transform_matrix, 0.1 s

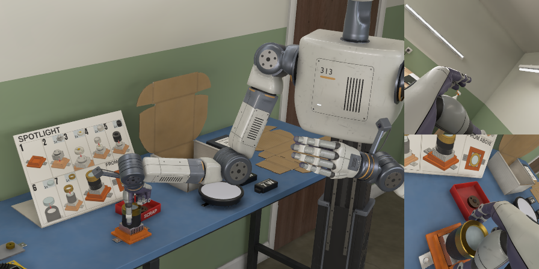R 329 -548 75, -1 0 -100, -92 -38 1, 77, tips 15 0 124, 24 92 125, 6 92 126, -10 40 62, -22 40 55. L 597 41 523, 22 -97 10, -89 -24 -39, 96, tips 15 12 123, 21 -106 124, 4 -106 125, -13 -107 122, -28 -104 102. Base. Camera 1896 445 1043, -84 -41 -35, -45 89 4
right matrix: 0.380 -0.925 -0.008 0.329 -0.925 -0.380 -0.002 -0.548 -0.001 0.008 -1.000 0.075; gripper: 0.077; thumb: 0.015 0.000 0.124; index: 0.024 0.092 0.125; middle: 0.006 0.092 0.126; ring: -0.010 0.040 0.062; little: -0.022 0.040 0.055
left matrix: -0.406 -0.886 0.223 0.597 0.000 -0.244 -0.970 0.041 0.914 -0.394 0.099 0.523; gripper: 0.096; thumb: 0.015 0.012 0.123; index: 0.021 -0.106 0.124; middle: 0.004 -0.106 0.125; ring: -0.013 -0.107 0.122; little: -0.028 -0.104 0.102
base: 0.000 0.000 0.000

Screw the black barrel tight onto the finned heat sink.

right matrix: 0.380 -0.925 -0.007 0.329 -0.925 -0.380 -0.002 -0.548 -0.001 0.008 -1.000 0.079; gripper: 0.075; thumb: 0.015 0.002 0.124; middle: 0.006 0.091 0.126; ring: -0.010 0.040 0.064; little: -0.022 0.040 0.057
left matrix: -0.406 -0.886 0.223 0.597 0.000 -0.244 -0.970 0.042 0.914 -0.394 0.099 0.523
